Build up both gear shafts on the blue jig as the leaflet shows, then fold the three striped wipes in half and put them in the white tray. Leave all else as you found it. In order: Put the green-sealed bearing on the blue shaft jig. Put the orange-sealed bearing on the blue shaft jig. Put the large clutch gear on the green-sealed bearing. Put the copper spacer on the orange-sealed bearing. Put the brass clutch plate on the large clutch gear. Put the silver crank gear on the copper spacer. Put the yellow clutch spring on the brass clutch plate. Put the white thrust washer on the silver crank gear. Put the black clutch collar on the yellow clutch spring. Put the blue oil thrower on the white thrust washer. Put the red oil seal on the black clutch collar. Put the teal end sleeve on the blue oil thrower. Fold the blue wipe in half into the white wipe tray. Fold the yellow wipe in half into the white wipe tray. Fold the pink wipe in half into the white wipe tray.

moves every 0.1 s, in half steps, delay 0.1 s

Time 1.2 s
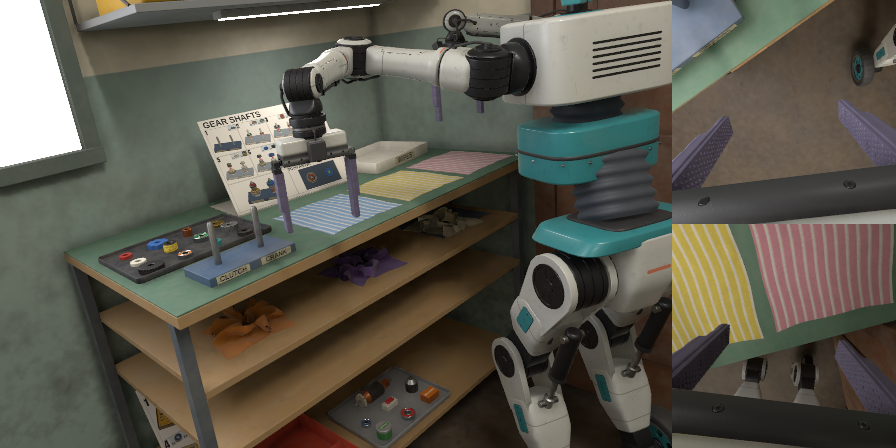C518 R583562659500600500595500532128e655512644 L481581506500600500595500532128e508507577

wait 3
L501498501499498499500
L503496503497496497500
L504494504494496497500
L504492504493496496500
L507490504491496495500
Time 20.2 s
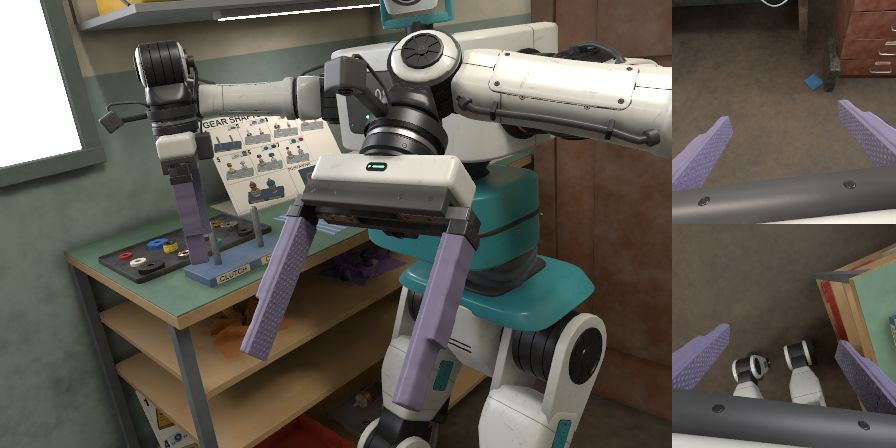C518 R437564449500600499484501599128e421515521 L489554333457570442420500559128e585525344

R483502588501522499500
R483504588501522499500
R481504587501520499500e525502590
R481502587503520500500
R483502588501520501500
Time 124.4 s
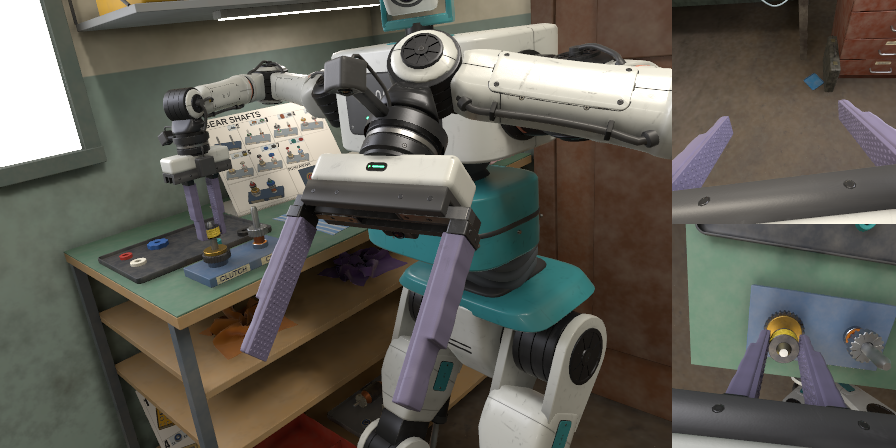C518 R423584515500600500573500568033e457515582 L489554333457570442419500559128e585525343

R500510500
R500510500
R500510500
R500510500
R500510500
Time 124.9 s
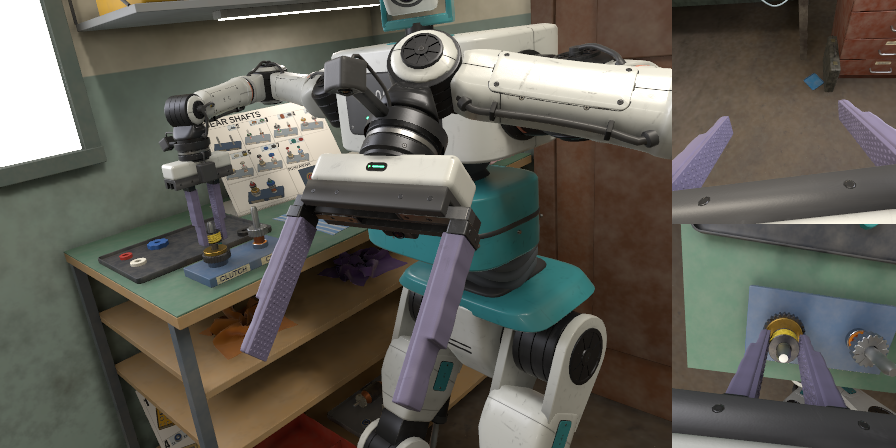C518 R423587515500600500573500568033e457515582 L489554333457570442419500559128e585525343

R500510500
R500510500
R500508500
R500504500
R500504500
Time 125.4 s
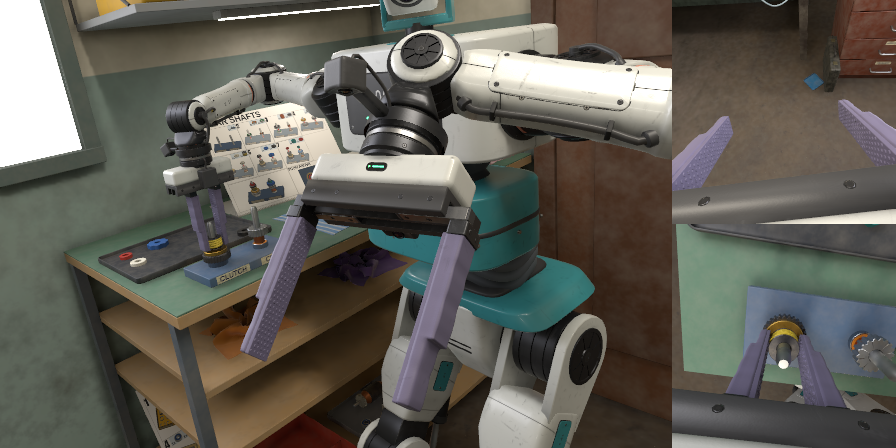C518 R423589515500600500573500568033e457515582 L489554333457570442419500559128e585525343

R500504500
R500504500
R500506500
R500500500
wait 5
R500500500500500500512
hold
hold
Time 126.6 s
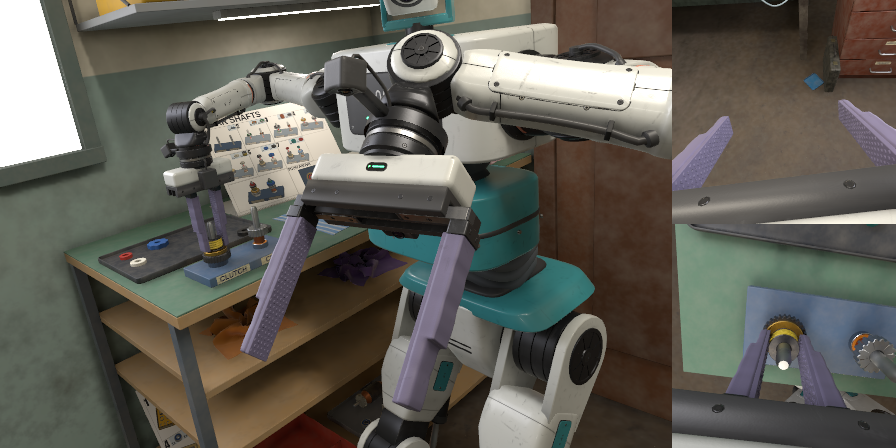C518 R423590515500600500573500568033e457515582 L489554333457570442419500559128e585525343

hold
hold
hold
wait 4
R500482500
R497464503501500499503
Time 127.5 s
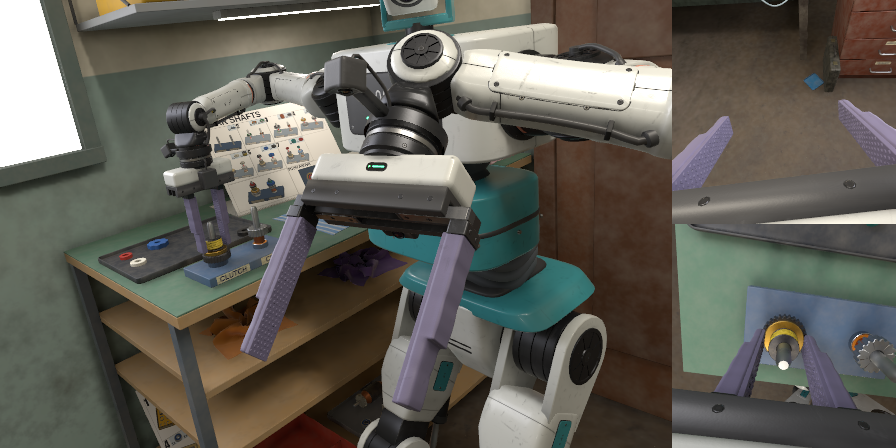C518 R423588515500600500573500568045e457515582 L489554333457570442419500559128e585525343

R488458513
R474462528500500500507
R457476539500500500500
R446492545500500500508
R438506543
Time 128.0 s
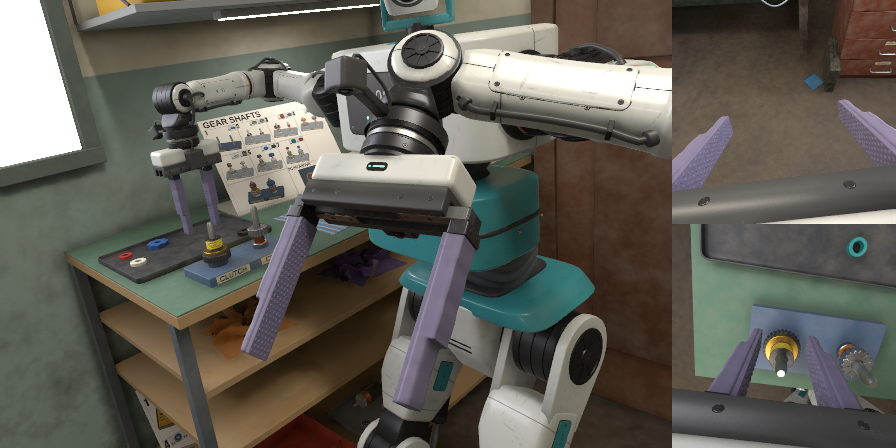C518 R414580523500600500573500568053e459514583 L489554333457569442419500559128e585525344

R433514539
R432518532
R432520529
R430520528
R430520528
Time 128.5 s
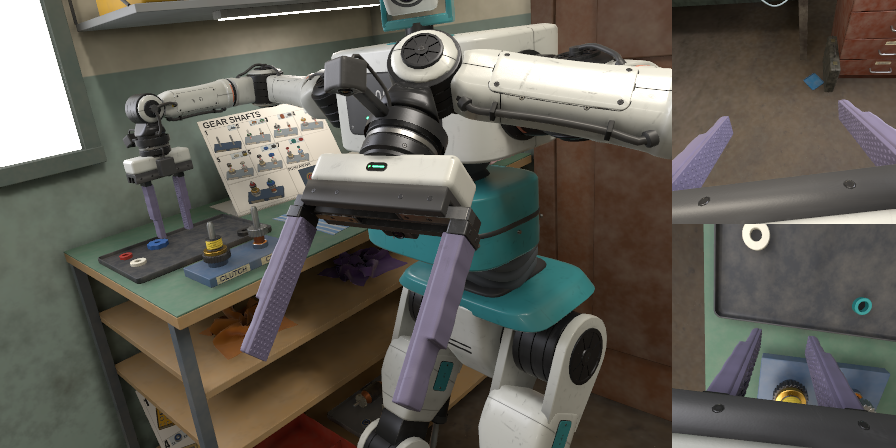C518 R395585532501600500573499568053e453518579 L489554333457570442420500559128e585525344

R430522528
R430522528
R429522526
R431522526
R441528524
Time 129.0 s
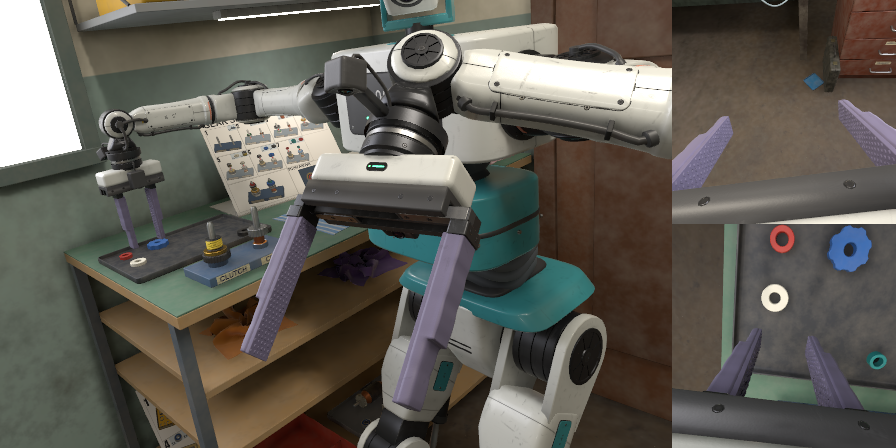C518 R375591540501600500573499568053e443526571 L489554333457570442419500559128e585525344

R454534520
R471530514
R487522507
R496512504
hold
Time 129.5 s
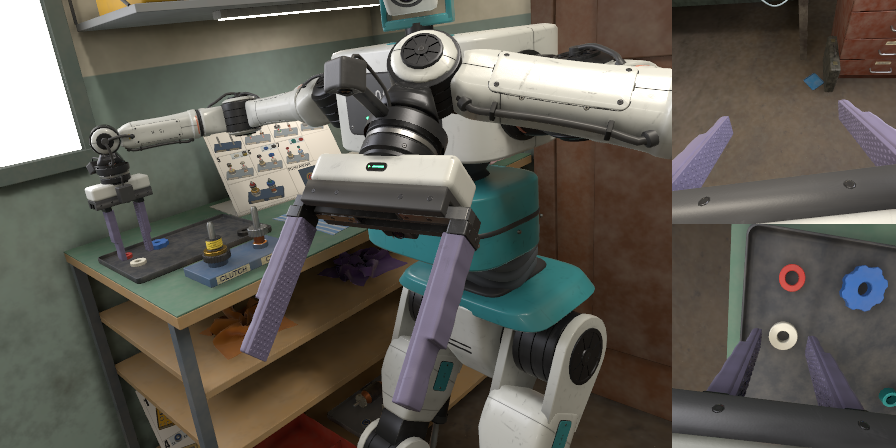C518 R369598543500600500573500568053e440530567 L489554333457570442419500559128e585525344

hold
hold
hold
R501504499
R500508497500498500500
R500510497
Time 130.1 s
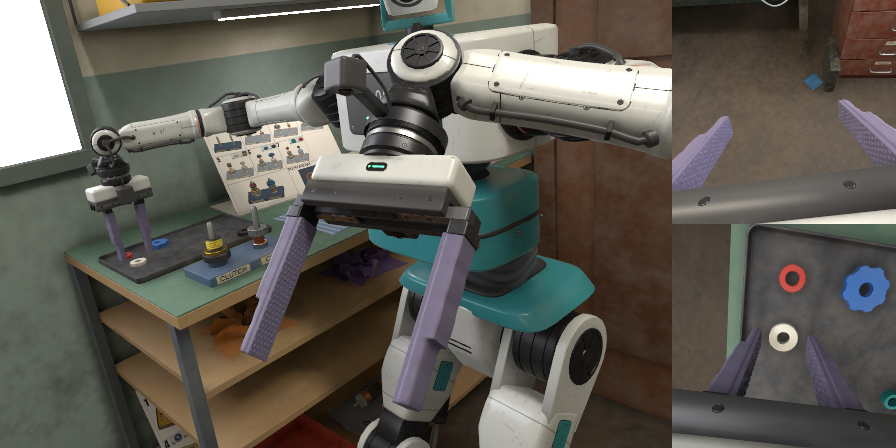C518 R369599543500600500573500569053e440530567 L489554333457570442419500559128e585525343

R501512499
R500512500
R500510500
R500510500
R500510500
